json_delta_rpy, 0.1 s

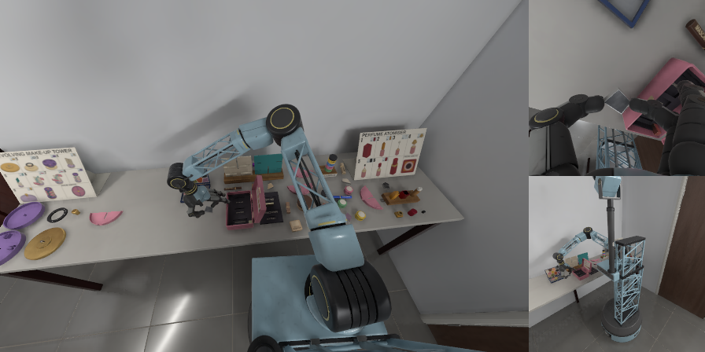R 474 470 880, -3 -19 -98, 54 -83 14, 38, tips 0 -32 158, 30 106 171, 0 30 160, -30 106 170. Base. Camera 16 200 1705, 63 -3 -78, -5 -100 0

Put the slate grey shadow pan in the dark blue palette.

{"arm": {"position": {"x": 7.5, "y": 3.4, "z": 1.2}, "rotation": {"roll": -0.1, "pitch": 0.2, "yaw": -8.3}, "grip": 0.15}}
